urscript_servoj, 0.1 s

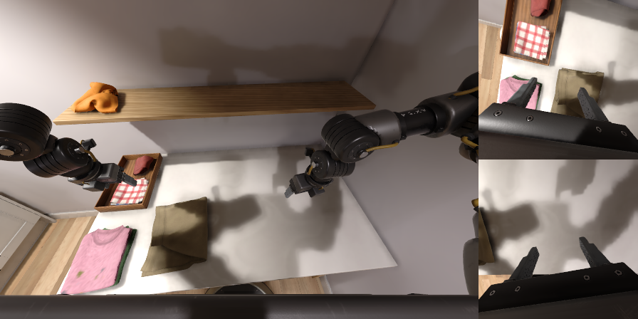R joints 103 35 -113 135 -70 -15 -8, 427 -214 1022, 20 6 -98, 26 -97 -1, 80. L joints 113 67 -114 134 -77 -12 -20, 430 406 1066, 29 3 -96, 9 -100 0, 80. Torso joints 829. Base. Head 0 48. Camera 129 0 1523, 67 0 -74, 0 -100 0
servoj([1.8002, 0.6036, -1.9687, 2.3551, -1.2146, -0.2575, -0.1312]) # right
rq_move(70) # right
servoj([1.9749, 1.1752, -1.9885, 2.3374, -1.3357, -0.2031, -0.3515]) # left
rq_move(69) # left
set_torso([0.829])
set_base([0.000, 0.000, 0.0000])
set_head([-0.0010, 0.8367])

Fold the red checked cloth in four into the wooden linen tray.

servoj([1.8002, 0.5994, -1.9681, 2.3534, -1.2152, -0.2567, -0.1285]) # right
rq_move(63) # right
servoj([2.0380, 1.1314, -2.0500, 2.4017, -1.3242, -0.1829, -0.2526]) # left
rq_move(66) # left
set_base([0.000, 0.000, 0.0001])
set_head([-0.0031, 0.8375])
